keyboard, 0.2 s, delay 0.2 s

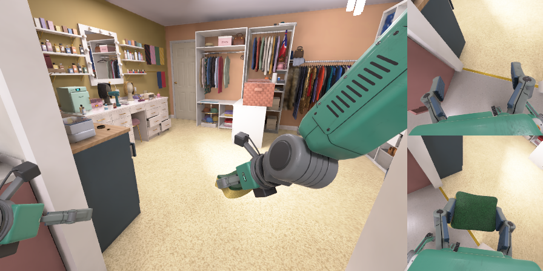R 83 269 387, -31 64 70, 91 0 41, 71. L -316 290 284, -5 65 76, 100 0 7, 116. Base. Head -14 20. Camera 420, 0 35 94, 100 0 0

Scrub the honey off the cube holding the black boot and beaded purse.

R> x1 B 53 15 -0.1
